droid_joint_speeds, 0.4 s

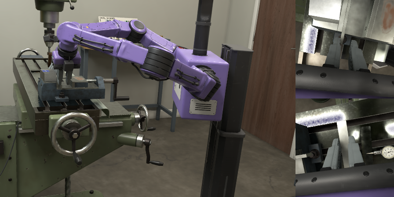R joints 120 6 58 58 100 70 4, 689 -18 1008, 44 16 -88, 36 -93 1, 18. L joints 120 45 71 79 99 91 -62, 597 192 1037, 15 -41 -90, -92 -39 3, 21. Torso joints 652. Base. Camera 374 1550 1364, -7 -96 -27, -100 5 8

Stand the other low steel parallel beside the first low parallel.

[0.26, 0.28, 0.11, 0.45, 0.10, -0.08, 0.48, 1.00, 0.05, 0.23, 0.13, 0.44, 0.16, -0.21, 0.96, 0.78, 0.000, 0.000, 0.000, 0.000]
